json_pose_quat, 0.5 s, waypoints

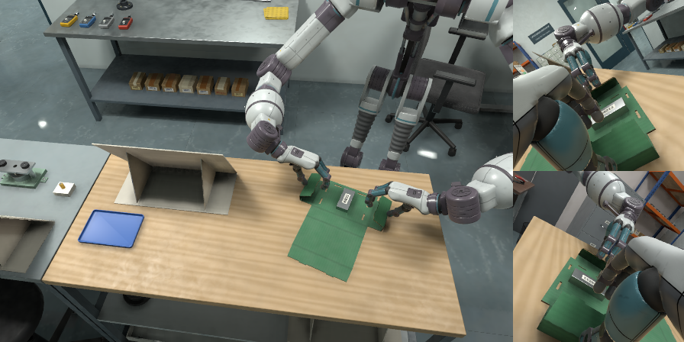R 630 -129 59, 0 40 -92, -1 92 40, 56, tips 22 16 154, 30 93 155, 6 93 154. L 629 107 58, 0 -40 -91, 0 91 -40, 55, tips 22 -18 154, 29 -93 155, 6 -93 154. Base. Camera 1416 73 1042, -57 -32 -76, -46 89 -3
{"right": {"position": [0.630, -0.129, 0.059], "rotation": [0.002, -0.004, 0.979, 0.204], "gripper": 0.056, "thumb": [0.022, 0.016, 0.154], "index": [0.030, 0.093, 0.155], "middle": [0.006, 0.093, 0.154]}, "left": {"position": [0.629, 0.107, 0.058], "rotation": [0.000, -0.001, 0.978, -0.206], "gripper": 0.055, "thumb": [0.022, -0.018, 0.154], "index": [0.029, -0.093, 0.155], "middle": [0.006, -0.093, 0.154]}, "base": [0.000, 0.000, 0.000]}

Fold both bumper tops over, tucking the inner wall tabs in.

{"right": {"position": [0.630, -0.128, 0.056], "rotation": [0.000, -0.005, 0.978, 0.208], "gripper": 0.048, "thumb": [0.022, 0.024, 0.153], "index": [0.030, 0.093, 0.154], "middle": [0.006, 0.094, 0.154]}, "left": {"position": [0.630, 0.106, 0.056], "rotation": [-0.001, -0.001, 0.978, -0.209], "gripper": 0.049, "thumb": [0.022, -0.024, 0.154]}}
